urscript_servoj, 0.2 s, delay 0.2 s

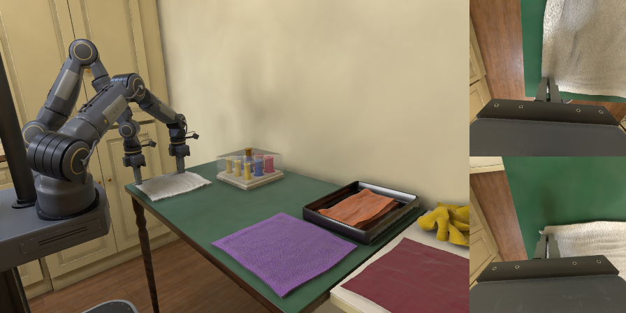R joints -39 75 -19 57 2 60 31, 543 105 16, 0 0 -100, 1 -100 0, 4. L joints -32 40 -18 126 -21 22 37, 344 109 16, 1 0 -100, 0 -100 0, 4. Torso joints 495. Base. Camera -14 -1052 412, 58 77 -27, 79 -61 -7
servoj([-0.6867, 1.3135, -0.3277, 0.9967, 0.0268, 1.0405, 0.5481]) # right
rq_move(246) # right
servoj([-0.5583, 0.7045, -0.3136, 2.1993, -0.3591, 0.3848, 0.6435]) # left
rq_move(247) # left
set_torso([0.495])
set_base([0.000, 0.000, 0.0000])

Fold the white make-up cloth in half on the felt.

servoj([-0.6893, 1.2593, -0.3311, 1.0286, 0.0213, 1.0654, 0.5373]) # right
servoj([-0.5975, 0.6470, -0.3019, 2.1875, -0.3410, 0.4703, 0.6558]) # left
set_base([0.000, 0.000, 0.0001])
